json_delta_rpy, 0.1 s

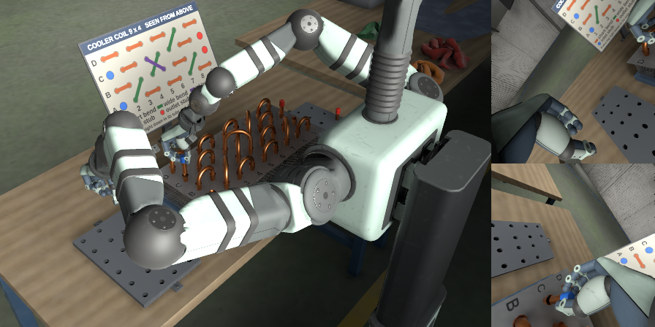R 500 148 1051, -10 -3 -99, 93 34 -11, 9, tips 10 15 105, 18 35 97, 4 38 96, -8 28 56. L 468 380 1114, -1 1 -100, -100 1 1, 18, tips 13 -4 104, 16 -35 98, 4 -35 94, -8 -27 57. Base. Camera -284 782 1838, 51 -59 -63, -75 -66 0

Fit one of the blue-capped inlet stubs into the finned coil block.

{"right": {"position": {"x": 0.1, "y": -0.1, "z": -2.3}, "grip": 0.00}, "left": {"position": {"x": 0.0, "y": -0.3, "z": 0.1}}}
